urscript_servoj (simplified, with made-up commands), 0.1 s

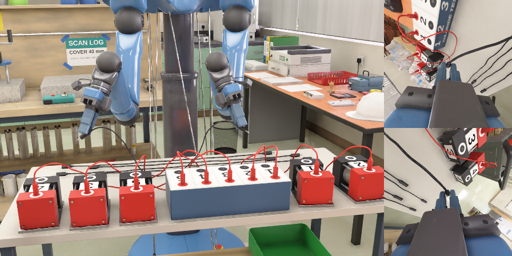R joints 11 19 122 -17 -112 -90, 542 -368 1025, 40 -36 -84, 82 -27 50, 13. L joints -25 15 124 -29 -112 -72, 531 118 1016, 53 25 -81, -82 -11 -56, 13. Torso joints 657. Base. Camera 1793 -228 1399, -95 14 -29, 15 99 -1
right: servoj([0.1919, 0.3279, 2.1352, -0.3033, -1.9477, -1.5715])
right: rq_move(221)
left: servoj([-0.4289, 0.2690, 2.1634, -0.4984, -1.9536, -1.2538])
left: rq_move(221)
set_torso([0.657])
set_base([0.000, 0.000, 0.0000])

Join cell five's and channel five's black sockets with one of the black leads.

right: servoj([0.1912, 0.3594, 2.1304, -0.1893, -1.9577, -1.4259])
right: rq_move(255)
left: servoj([-0.4280, 0.3252, 2.1324, -0.3921, -1.9455, -1.1003])
left: rq_move(255)
